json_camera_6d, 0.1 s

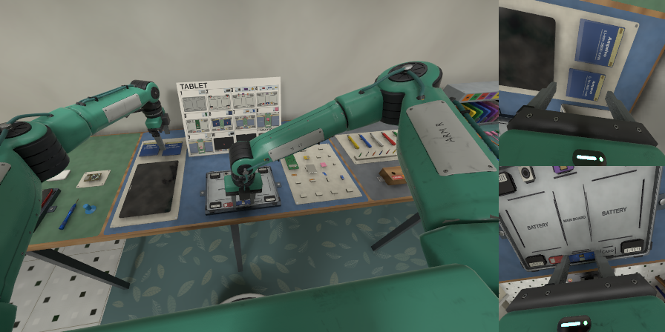R -21 120 639, -2 67 74, 99 -8 11, 49. L -361 -115 793, 0 68 73, -13 -73 68, 98. Base. Camera 573, 0 -67 -74
{"right": {"position": [-0.021, 0.120, 0.639], "rotation": [-0.135, -0.737, 0.663, 0.991, -0.084, 0.108], "gripper": 0.049}, "left": {"position": [-0.361, -0.115, 0.793], "rotation": [-0.991, 0.097, -0.091, -0.132, -0.725, 0.676], "gripper": 0.098}, "base": [0.000, 0.000, 0.000]}

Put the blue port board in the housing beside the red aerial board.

{"right": {"position": [-0.021, 0.121, 0.640], "rotation": [-0.135, -0.737, 0.662, 0.991, -0.085, 0.108], "gripper": 0.048}, "left": {"position": [-0.361, -0.115, 0.793], "rotation": [-0.991, 0.096, -0.091, -0.132, -0.725, 0.676], "gripper": 0.098}, "base": [0.000, 0.000, 0.000]}
